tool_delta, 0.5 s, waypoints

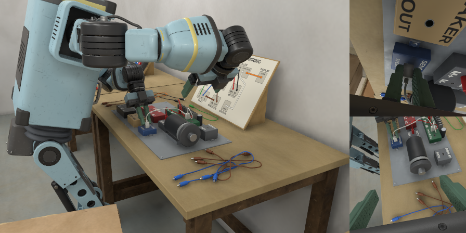R 78 263 915, -32 72 62, 89 1 46, 100. L -115 470 1191, 28 81 -51, 88 -1 47, 16. Base. Camera 518, 0 35 94, 100 0 0

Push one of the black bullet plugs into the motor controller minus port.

R500500500 L501499500500502500511
